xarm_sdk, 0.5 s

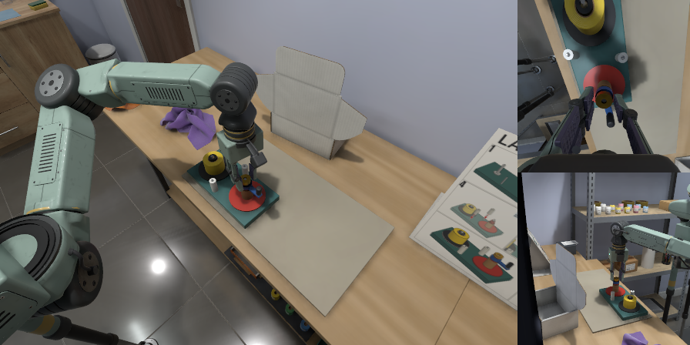R 612 -123 119, 0 0 -100, 91 -42 0, 33. Base. Camera 302 -387 629, 51 37 -77, 54 -84 -4
arm.set_servo_cartesian([612.1, -122.7, 119.3, -179.8, 0.0, 65.2])
arm.set_gripper_position(235)
base.move(0.0, 0.0, 0.0)

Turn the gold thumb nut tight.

arm.set_servo_cartesian([612.6, -122.5, 119.4, -180.1, -0.1, 129.2])
base.move(0.0, 0.1, 0.0)
